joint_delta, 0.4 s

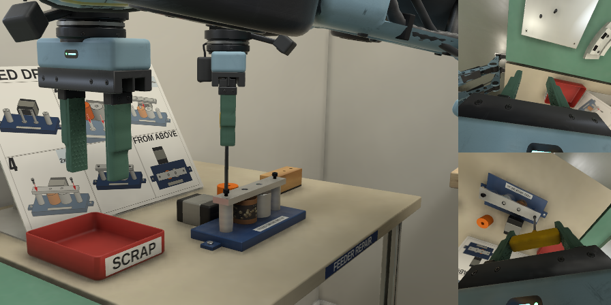R joints 123 -3 -89 74 98 -92 -136, 480 88 171, 1 0 -100, -56 83 0, 79. L joints 134 72 -100 111 -81 96 -55, 439 390 181, 1 0 -100, 100 -6 1, 50. Torso joints 433. Base. Camera 55 748 289, 53 -83 -19, -84 -54 0

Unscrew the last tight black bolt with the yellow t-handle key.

R502500508497500492444490 L499500499500500499500500 B500500500
